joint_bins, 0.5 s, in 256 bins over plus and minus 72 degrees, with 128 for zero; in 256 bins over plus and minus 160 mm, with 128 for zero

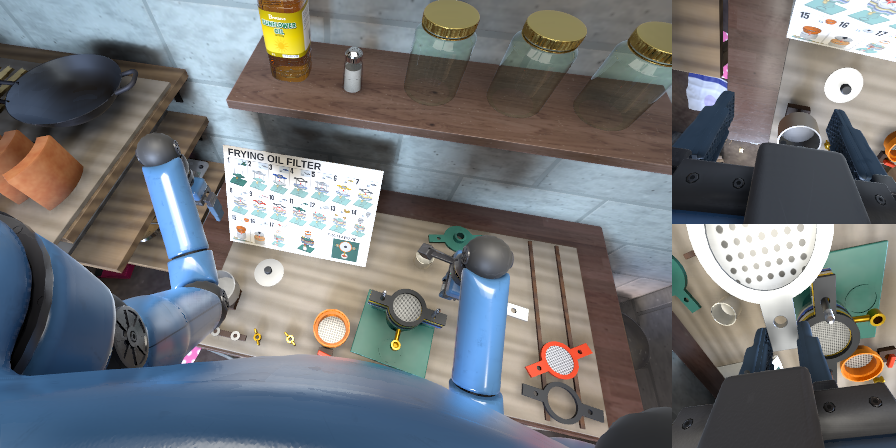R joints -4 -9 126 -1 -112 102, 378 -198 1016, 9 -1 -100, -98 15 -9, 28. L joints 31 16 99 0 -115 -31, 457 445 1030, 0 0 -100, 0 -100 0, 94. Torso joints 825. Base. Camera 95 13 1734, 48 10 -87, 19 -98 0

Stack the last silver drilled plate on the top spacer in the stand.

85 132 124 123 128 168 0 128 128 128 128 128 128 255 128 128 128 128
